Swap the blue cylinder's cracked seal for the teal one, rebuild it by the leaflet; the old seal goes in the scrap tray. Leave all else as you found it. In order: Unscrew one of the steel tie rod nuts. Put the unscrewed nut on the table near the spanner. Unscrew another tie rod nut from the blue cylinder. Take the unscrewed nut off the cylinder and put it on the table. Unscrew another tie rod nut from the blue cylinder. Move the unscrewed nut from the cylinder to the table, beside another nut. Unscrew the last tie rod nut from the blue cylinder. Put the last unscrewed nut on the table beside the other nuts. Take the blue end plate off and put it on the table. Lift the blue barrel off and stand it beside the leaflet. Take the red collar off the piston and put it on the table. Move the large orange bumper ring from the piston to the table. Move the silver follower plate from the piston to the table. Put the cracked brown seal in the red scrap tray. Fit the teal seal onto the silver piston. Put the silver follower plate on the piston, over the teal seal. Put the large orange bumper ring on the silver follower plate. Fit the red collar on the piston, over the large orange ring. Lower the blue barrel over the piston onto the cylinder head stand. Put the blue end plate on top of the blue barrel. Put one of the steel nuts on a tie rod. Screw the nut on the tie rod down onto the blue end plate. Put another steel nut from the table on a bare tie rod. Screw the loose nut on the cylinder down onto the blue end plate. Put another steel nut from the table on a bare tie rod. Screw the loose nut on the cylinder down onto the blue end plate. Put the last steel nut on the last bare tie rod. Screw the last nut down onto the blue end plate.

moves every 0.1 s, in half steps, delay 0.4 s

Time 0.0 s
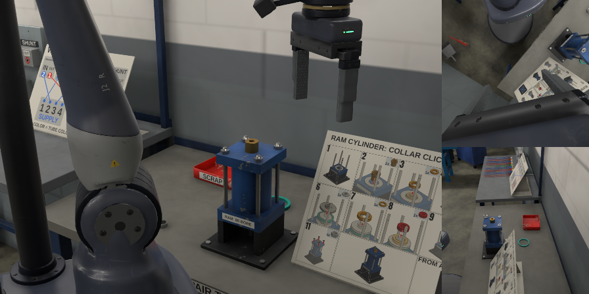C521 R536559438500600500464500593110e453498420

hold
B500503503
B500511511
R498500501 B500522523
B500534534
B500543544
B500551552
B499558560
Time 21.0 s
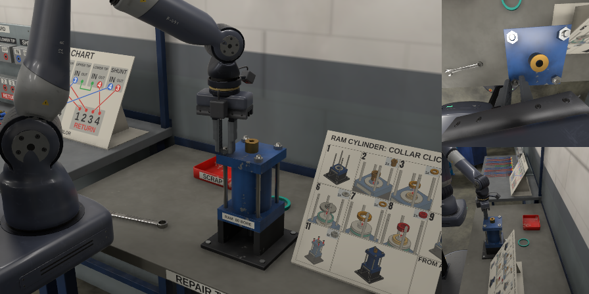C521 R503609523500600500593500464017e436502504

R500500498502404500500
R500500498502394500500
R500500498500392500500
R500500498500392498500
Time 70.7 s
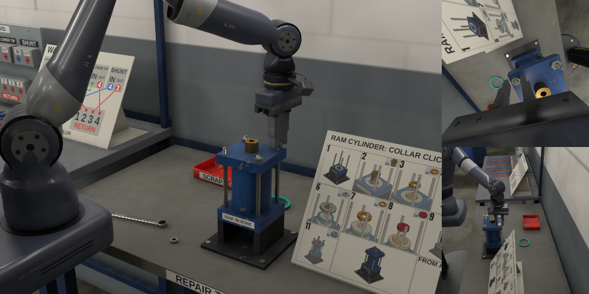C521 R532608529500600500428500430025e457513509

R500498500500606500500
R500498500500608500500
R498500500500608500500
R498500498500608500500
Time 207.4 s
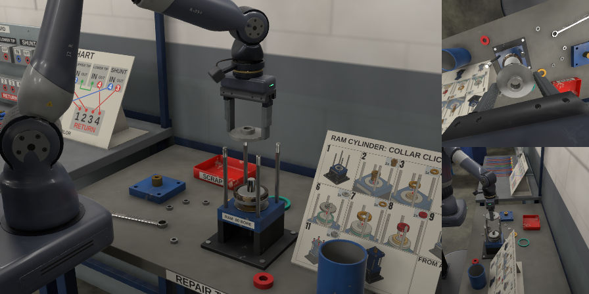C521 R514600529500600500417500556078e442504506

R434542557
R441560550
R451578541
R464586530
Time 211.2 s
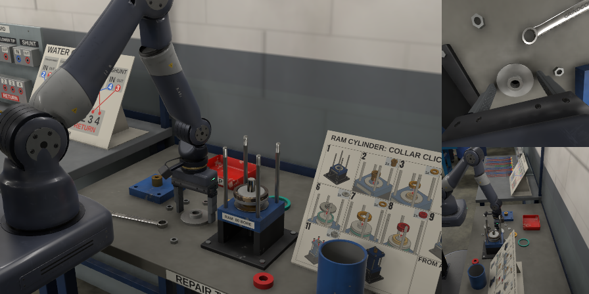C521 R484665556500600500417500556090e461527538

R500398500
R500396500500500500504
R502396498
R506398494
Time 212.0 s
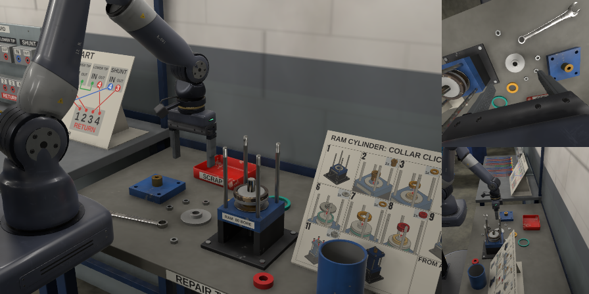C521 R484625556500600500417500556094e437505519

R564454444
R572474437
R576494433
R574508433
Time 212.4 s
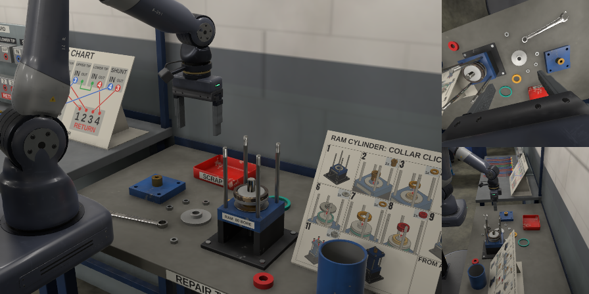C521 R489604551500600501417500556094e429501510

R564516442
R551520455
R538522465
R525528478
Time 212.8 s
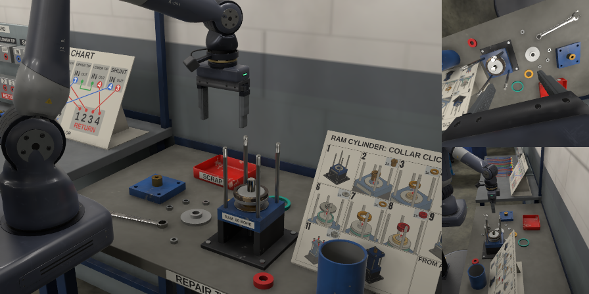C521 R504598537500600501417499556094e434502507

R509542489
R502560498
R498576500
R498582500
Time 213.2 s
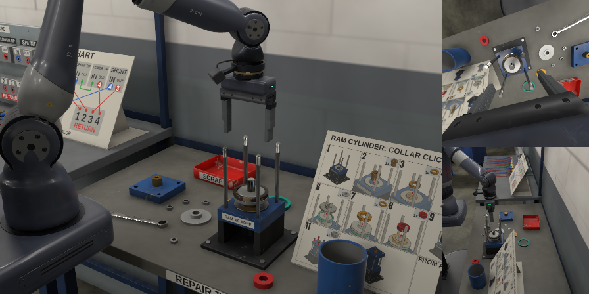C521 R516602527499600501417499556094e443505506

R498582500
R498570500
R498554498
R498542498
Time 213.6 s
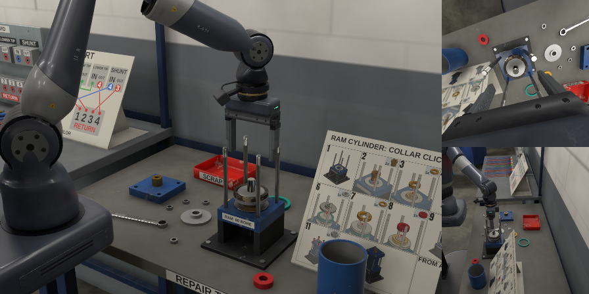C521 R517614526500600500417500556094e450508507

R500534500
R500524500
hold
hold
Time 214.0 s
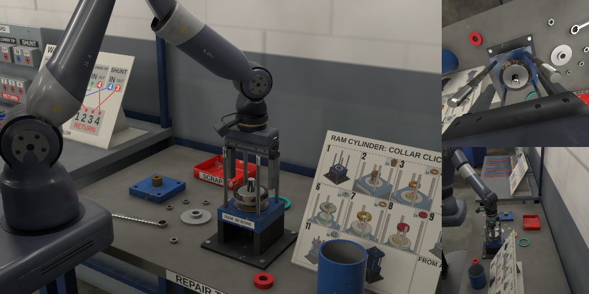C521 R517630526500600500417500556094e458513509

R498498500500500500470
hold
hold
hold
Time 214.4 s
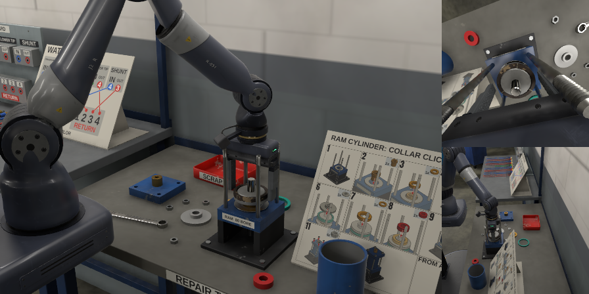C521 R517636526500600500417500556094e461515510

hold
hold
hold
hold
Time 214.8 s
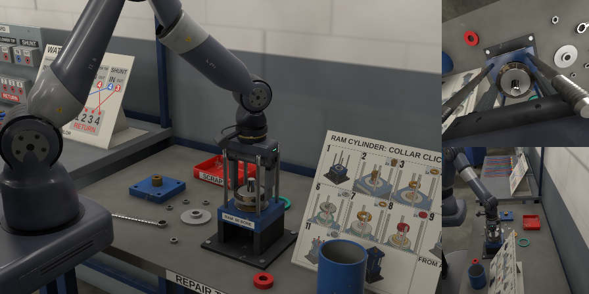C521 R517636526500600500417500556078e461515510

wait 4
R500484498
R500466498
R500450500
R498438500
R498424500
R500410500
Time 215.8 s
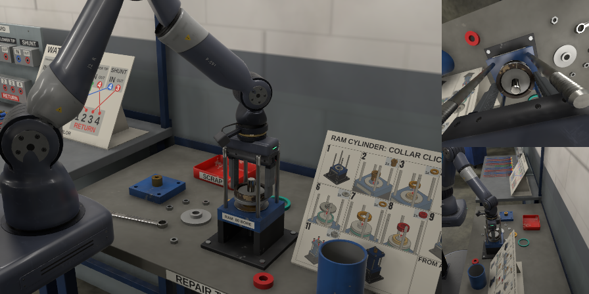C521 R517634525500600500417500556078e460515510

R500410500
R498422500
R498438502
R499454510
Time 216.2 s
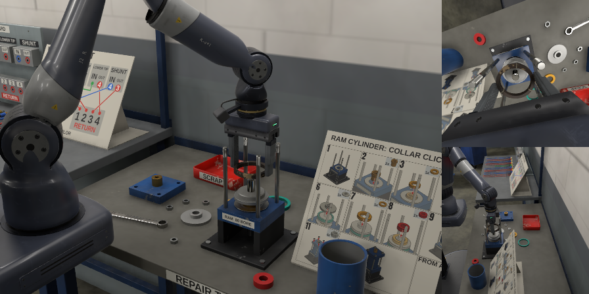C521 R517619526500600500417500556078e453510508

R496472528
R493484547500502500500
R489494569
R486498585
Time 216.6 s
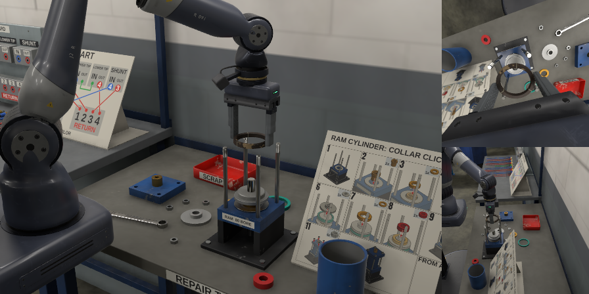C521 R517603526500600500417500556078e445505506

R482504597
R483508601
R483514605500502500500
R483518603
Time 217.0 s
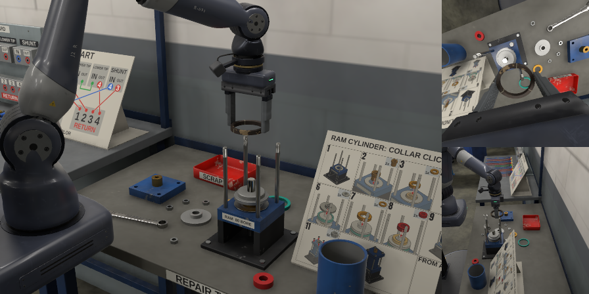C521 R515600538500600500418500557078e444505509

R483522601502502500500
R483524601
R485530601
R484536597
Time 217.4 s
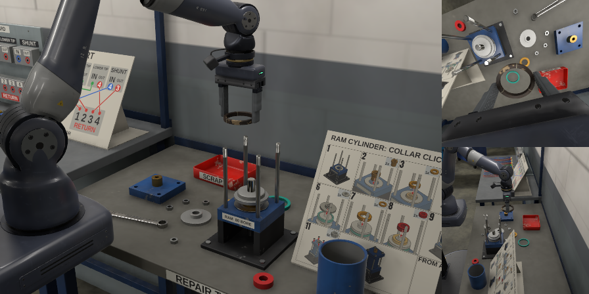C521 R512602561500600499418500557078e446508519

R484544595502502500500
R484550593
R486558587
R487564581
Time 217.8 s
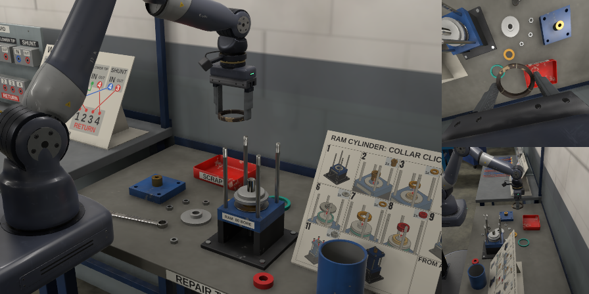C521 R508609583500600499418500558078e449515531

R487574573502502500500
R490582561
R491590549
R494590534
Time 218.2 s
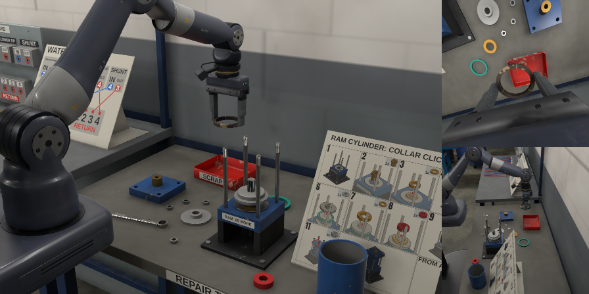C521 R505623606500600499419500559078e454529548

R497582518500502498500
R499568508
R498548502
R500532498
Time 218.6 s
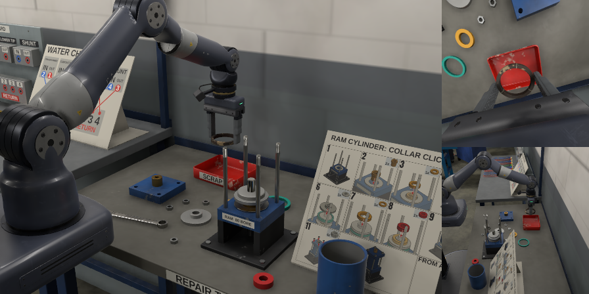C521 R503639616499600500420500559078e456540556

R500516498
R500504498
hold
hold
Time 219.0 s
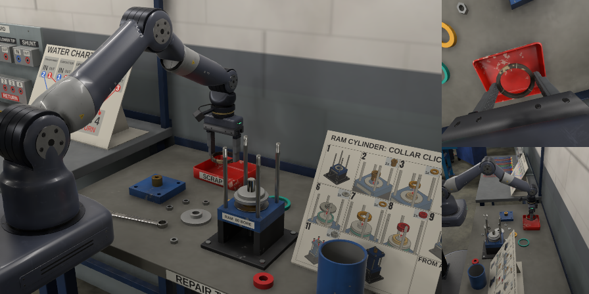C521 R503653619500600499420501560078e458549561

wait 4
R500498496
hold
hold
hold
R510510497502502500500
R518524497502506500500
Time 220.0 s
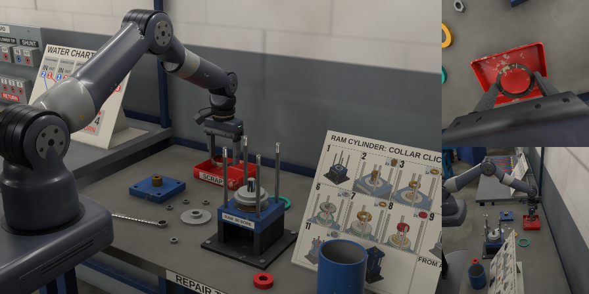C521 R503654618500600500420501560078e458550562

R514536497
R504538498
R500530498
R500520498
R500516498
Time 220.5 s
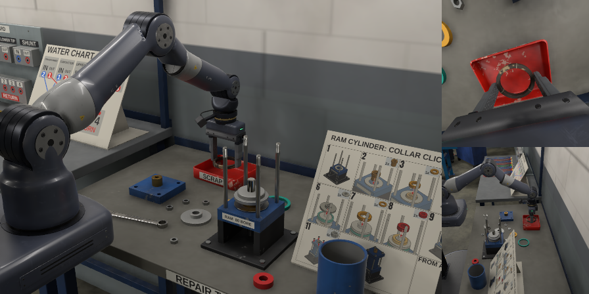C521 R505657618500600500421500562078e460552562

R500514498
R498508498
hold
hold
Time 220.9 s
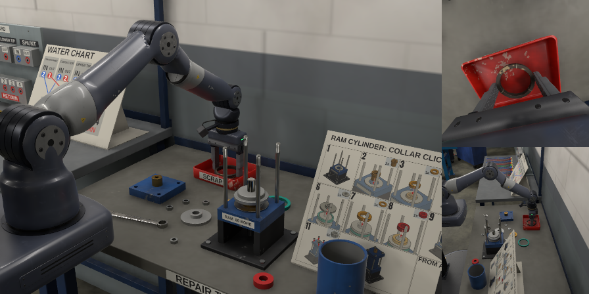C521 R505664618500600500422500562078e461557563

hold
R500500498
hold
hold
R500500498500500500512
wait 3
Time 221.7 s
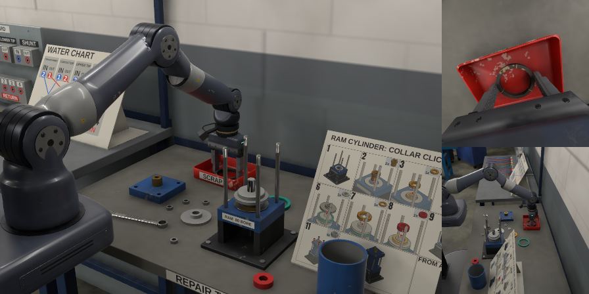C521 R505666618500600500422500562078e462558564

R500488498
R500470498
R500454498
R498448498
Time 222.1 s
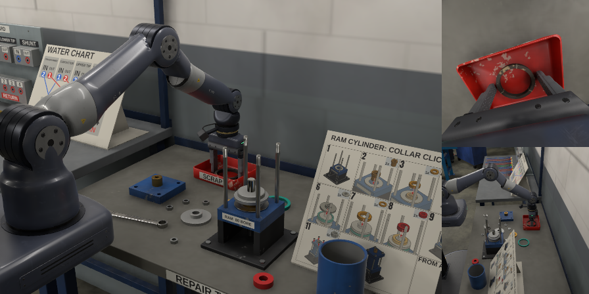C521 R505666618500600500422500562090e462559564

R503454492500500500504
R513472479500498500500
R524488462
R533494448500498500500
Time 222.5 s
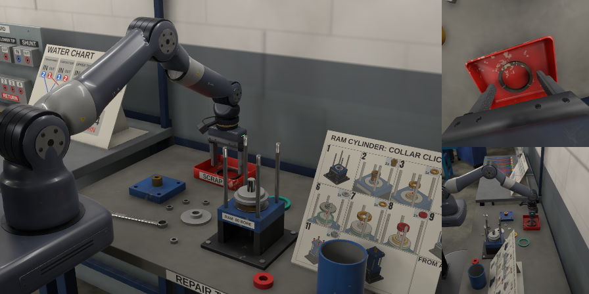C521 R505659618500600501422500562090e461555563

R542498435500496500500
R549498423
R553498416500496500500
R552502414
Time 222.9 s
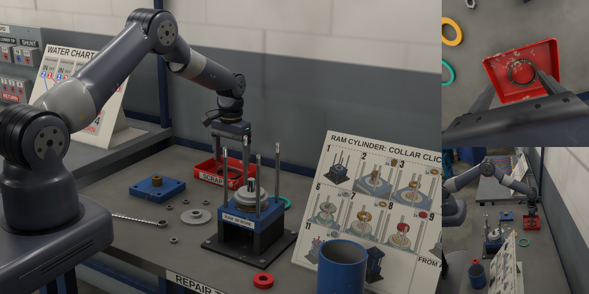C521 R509654613500600501421500561094e461550559

R553502416498498500500
R553502420498496500500
R547506427500496500500
R540508435
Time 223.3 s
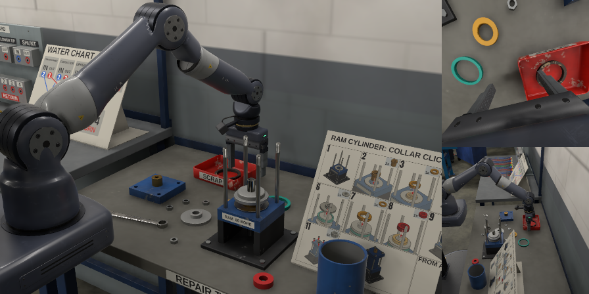C521 R520654596500600501419500559094e467546551

R531510450500498498500
R522514464
R511518479500498500500
R505522492
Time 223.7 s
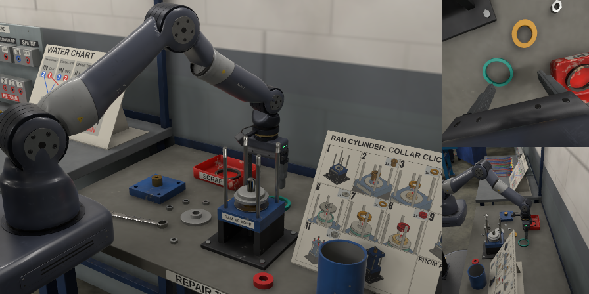C521 R531656579500600500418499557094e474545542

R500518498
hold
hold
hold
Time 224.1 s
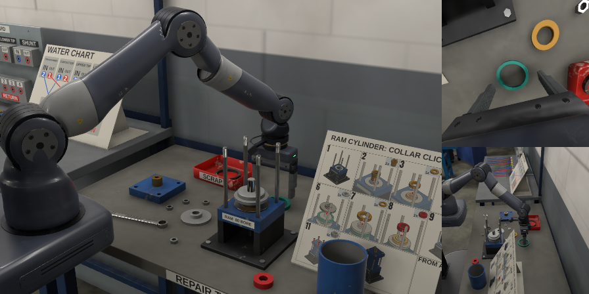C521 R535659572500600501417500556094e478547538

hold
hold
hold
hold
